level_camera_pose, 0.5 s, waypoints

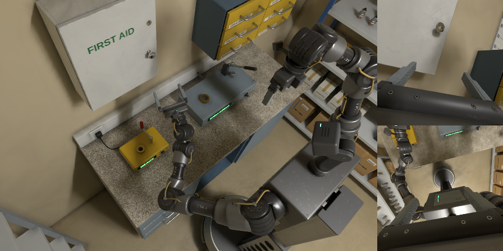R 355 678 529, 0 100 0, 76 0 65, 110. L -14 985 746, -40 -34 85, 91 -9 39, 110. Camera 1445, 7 87 50, 100 -9 0
R589669382500600500576500565110 L497746436460466585591491539110

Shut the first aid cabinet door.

done
